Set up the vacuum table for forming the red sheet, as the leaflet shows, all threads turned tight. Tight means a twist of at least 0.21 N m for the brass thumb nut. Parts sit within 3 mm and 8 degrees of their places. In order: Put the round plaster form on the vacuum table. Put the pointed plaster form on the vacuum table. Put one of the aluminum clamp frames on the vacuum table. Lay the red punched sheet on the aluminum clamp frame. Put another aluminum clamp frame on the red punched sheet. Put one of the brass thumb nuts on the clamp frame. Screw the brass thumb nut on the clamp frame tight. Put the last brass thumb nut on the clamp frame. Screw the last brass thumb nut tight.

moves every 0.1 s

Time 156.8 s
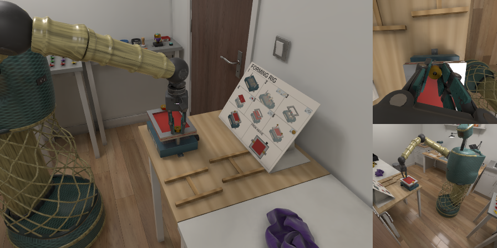C533 R491644469500600501400500506025e399536411

R500499498499551500514
R500499498499516500500
R500499498499473500500
R499500500499452500500
R500500500500448500500
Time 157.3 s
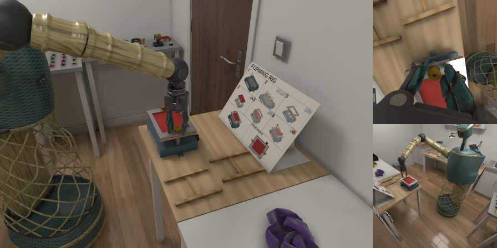C533 R491644469500600500402500518039e398536411

R500499501500447500500
R500500501500449500500
R500500501500448501500
R500501501500448501500
R500500500500448500500
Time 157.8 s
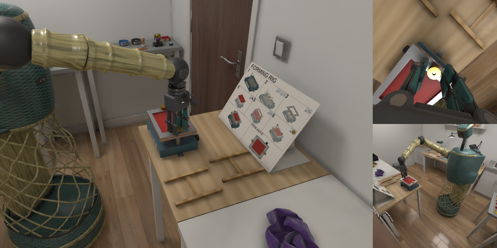C533 R491644469500600500439500421039e399545405

R499500500500448500500
R500499501500449500500
R500500501500449500500
R500500501500448501500
R500500500500447501500
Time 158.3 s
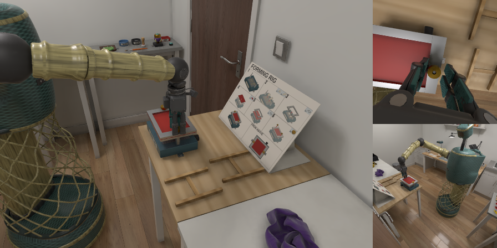C533 R491644469500600500524500403039e399552400

R500500501500448500500
R500500501500449500500
R499500500500448500500
R500500500500448500500e500516493
R500500500499448501500
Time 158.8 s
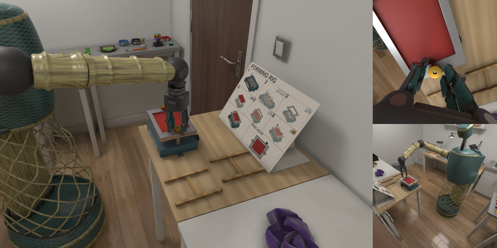C533 R491644469500600500595500468039e399559397

R500501501499450501500e501514496
R500500502500450500500
R499500501500451500500
R500499500500451501500
R500500500500451501500
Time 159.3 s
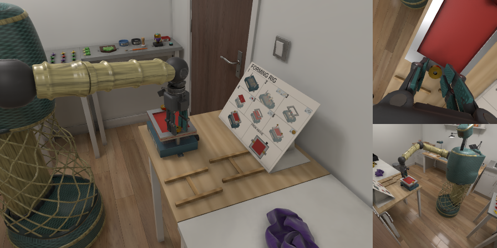C533 R491644469500600500575500567039e399565396

R500500500500451500500
R500500500500450500500
R500500501500451500500
R500500501500450501500e501508499
R500500501499450501500e501517497
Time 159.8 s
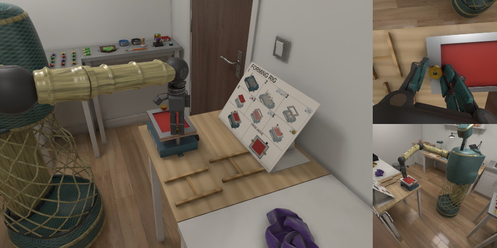C533 R491644469500600500489500599039e399568394

R500500500500455500500
R500500500500471500500
hold
hold
hold
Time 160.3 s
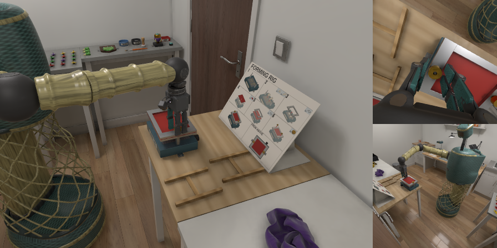C533 R491644469500600500448500585039e399572394

R500500500500521500476
R500500500500542499500
R500499501500549499500e500477506
R500499500500550500500e499470508
R500499500500549500500
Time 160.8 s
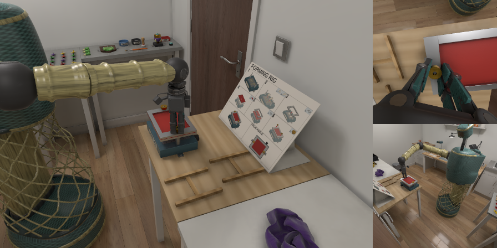C533 R491644469500600500514500599025e399564396

R500499500500550500500
R500499500500550499500
R500499500499551499500
R500499500499551499500
R500499500500552499500
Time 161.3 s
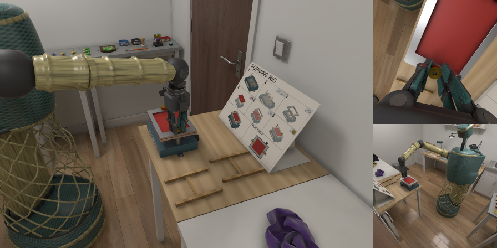C533 R491644469500600500590500544025e399559398

R500499500500552499500
R500499500500551499500
R500499500500552499500
R500499500500553499500
R500499500500553499500
